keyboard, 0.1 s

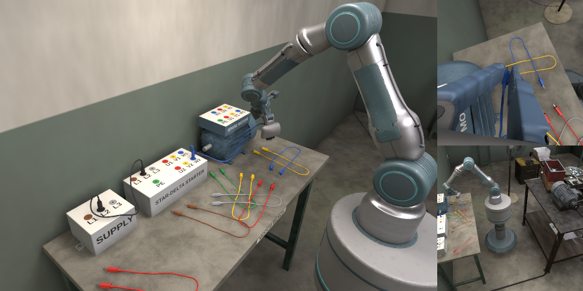R 236 548 1090, 43 79 44, 35 30 -89, 11. Base. Camera 731, 2 52 86, 100 -4 0

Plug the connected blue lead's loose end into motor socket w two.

> a13 r9 w3 k1 e3 j5 x4
